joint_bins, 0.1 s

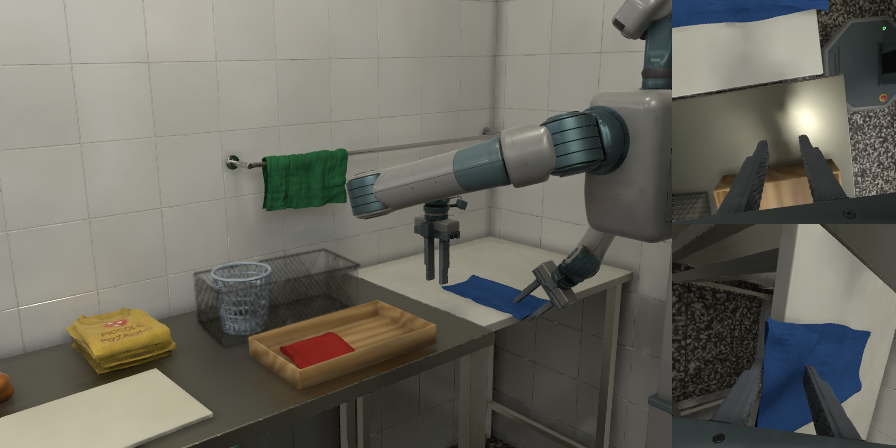R joints 57 29 -122 121 -6 -88 24, 483 -117 2, 70 4 -71, 71 5 70, 51. L joints 70 36 -87 107 74 -87 -16, 552 158 134, -3 0 -100, -100 -6 3, 40. Torso joints 933. Base. Camera -764 1295 710, 83 -51 -24, -53 -85 -2

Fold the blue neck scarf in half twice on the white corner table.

129 129 128 131 128 126 128 91 128 128 128 128 128 128 128 80 128 128 128 128
